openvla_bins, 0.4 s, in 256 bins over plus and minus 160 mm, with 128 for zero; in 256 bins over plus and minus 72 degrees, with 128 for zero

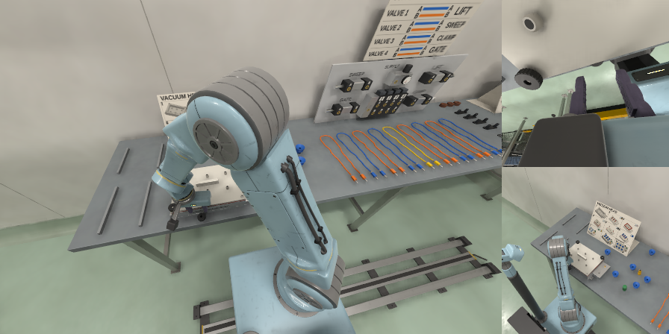R -210 152 596, 0 67 75, 100 -6 6, 41. Base. Camera 625, 0 -66 -75

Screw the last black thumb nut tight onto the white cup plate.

129 145 144 128 124 124 145 128 128 128
